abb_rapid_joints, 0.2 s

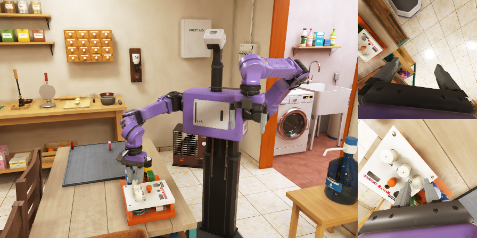R joints 77 27 109 71 33 122 -12, 606 -160 963, 0 0 -100, 18 -98 0, 36. L joints 152 33 38 79 -4 -115 62, 520 273 1231, 0 0 -100, 0 100 0, 94. Torso joints 767. Base. Camera 1445 456 1534, -86 -42 -29, -44 90 0
T_ROB_R: MoveAbsJ [77.2,27.4,108.8,71.1,33.0,121.6,-11.6], vmax, fine, tool0;
T_ROB_R: g_MoveTo 35.5;
T_ROB_L: MoveAbsJ [152.4,33.1,37.7,79.5,-3.7,-115.1,62.0], vmax, fine, tool0;
T_ROB_L: g_MoveTo 94.0;
Set_torso [767.1];
Set_base [0.0,0.0,0.0];

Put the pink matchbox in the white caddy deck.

T_ROB_R: MoveAbsJ [83.5,29.4,108.6,73.3,33.1,129.4,-15.9], vmax, fine, tool0;
T_ROB_L: MoveAbsJ [152.6,33.2,37.6,79.6,-3.7,-115.1,62.1], vmax, fine, tool0;
Set_base [0.2,0.0,0.0];
